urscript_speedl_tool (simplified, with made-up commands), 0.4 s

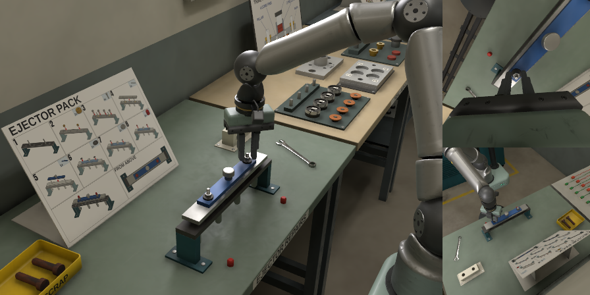R 72 655 1095, 0 100 0, -97 0 -24, 20. Camera 795, 1 50 86, 100 -1 0

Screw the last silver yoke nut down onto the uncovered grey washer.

speedl(in_tool([-0.001, 0.001, 0.000, 0.00, 0.00, 0.17]), a=5)
rq_move(238)
